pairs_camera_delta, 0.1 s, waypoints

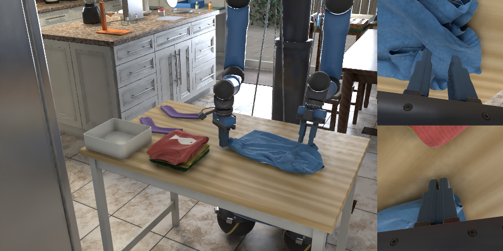R 138 70 1540, 3 91 41, -44 -36 83, 3. L 436 56 1453, -19 98 11, 81 22 -55, 26. Base. Camera 1505, -3 -91 -41

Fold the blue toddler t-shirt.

R: position x=-7 y=-18 z=-13 rotation rx=-1.5 ry=-7.3 rz=-1.9 grip=-2 | L: position x=+0 y=+1 z=+0 rotation rx=-0.1 ry=+0.1 rz=+0.4 | base forward=+1 left=+0 turn_left=+0.0
